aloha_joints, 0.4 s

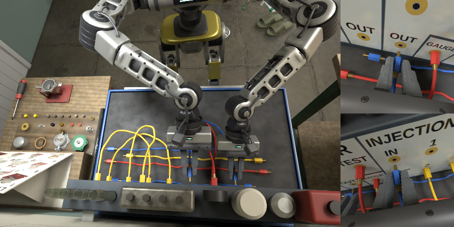R joints 115 9 -119 74 72 -58 -100, 656 -47 142, 75 -7 -66, -9 -100 0, 15. L joints 106 19 -119 79 61 -46 -105, 667 85 62, 74 -6 -67, -9 -100 -1, 15. Torso joints 428. Base. Camera 735 -30 748, -38 -10 -92, 4 99 -12
[1.846, 0.334, -2.078, 1.371, 1.058, -0.797, -1.835, 0.13, 2.015, 0.160, -2.073, 1.289, 1.262, -1.009, -1.744, 0.13, 0.428, 0.000, 0.000, 0.000]

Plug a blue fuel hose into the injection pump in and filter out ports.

[1.836, 0.322, -2.074, 1.334, 1.076, -0.785, -1.863, 0.00, 2.004, 0.151, -2.066, 1.250, 1.286, -1.011, -1.785, 0.00, 0.428, 0.000, 0.000, 0.000]
